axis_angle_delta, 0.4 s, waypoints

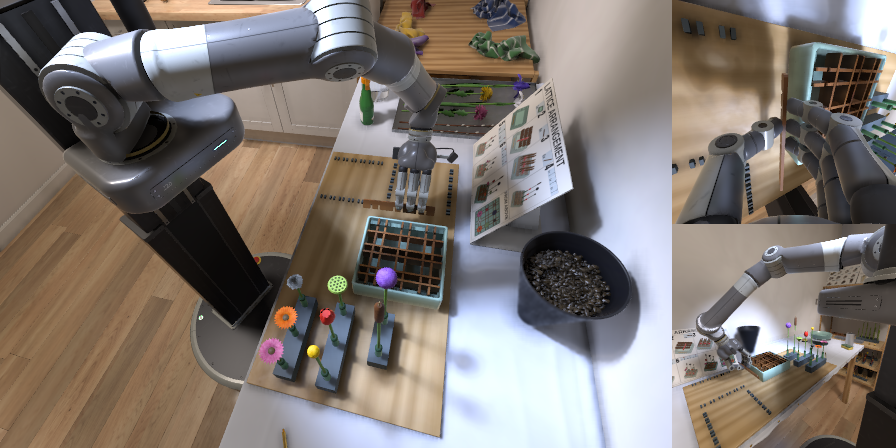R 428 418 90, 20 -45 -87, 34 -80 50, 0, tips 0 -13 176, 30 10 178, 0 11 178, -30 11 178. Base. Camera 682 -148 835, -42 42 -80, 79 60 -10

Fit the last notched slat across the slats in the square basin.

position: 2.6 -2.7 3.8; rotation: 0.91 0.40 -0.10 2.4; gripper: 0.0; thumb: 0.0 0.9 -0.4; index: 0.0 -0.5 -0.2; middle: 0.0 -0.6 -0.2; ring: 0.0 -0.4 -0.2
base: 0.0 0.0 0.0
